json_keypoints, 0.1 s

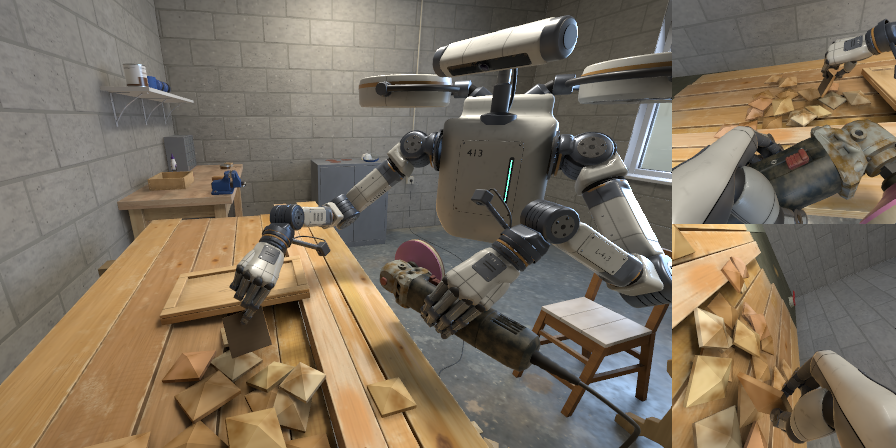R 575 -327 963, 47 -24 -85, 75 61 24, 2, tips 15 35 124, 16 59 125, 6 45 63, -10 42 56, -22 41 51. L 414 -7 999, -16 -41 -90, -93 37 0, 59, tips 14 -7 125, 20 -82 125, 4 -82 125, -13 -81 121, -28 -96 106. Camera 926 92 1317, -81 -50 -31, -53 85 0
{"right": {"points": [518.8, -297.8, 1065.3, 566.7, -333.6, 960.7, 583.0, -320.4, 965.9], "thumb": [15.1, 35.3, 124.2], "index": [15.7, 59.4, 124.9], "middle": [6.4, 44.5, 62.9], "ring": [-10.4, 41.9, 56.2], "little": [-22.0, 41.4, 50.8]}, "left": {"points": [433.7, 42.4, 1106.6, 377.1, 7.8, 999.0, 450.7, -21.9, 999.1], "thumb": [14.4, -7.2, 124.7], "index": [19.9, -81.5, 125.4], "middle": [3.6, -81.6, 125.3], "ring": [-13.0, -80.5, 121.4], "little": [-27.9, -96.4, 106.4]}}

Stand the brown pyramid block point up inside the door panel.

{"right": {"points": [503.7, -320.9, 1073.7, 545.0, -366.7, 970.3, 559.8, -353.4, 972.2], "thumb": [16.3, 44.4, 120.9], "index": [17.5, 50.5, 122.3], "middle": [6.3, 44.5, 63.6], "ring": [-10.2, 41.9, 56.4], "little": [-21.4, 41.0, 51.1]}, "left": {"points": [433.5, 43.1, 1112.2, 383.6, 5.9, 1004.6, 443.6, -18.3, 1004.6], "thumb": [16.4, -44.0, 117.8], "index": [20.5, -63.4, 122.9], "middle": [4.4, -71.6, 123.3], "ring": [-12.2, -76.2, 121.5], "little": [-27.9, -94.7, 107.3]}}
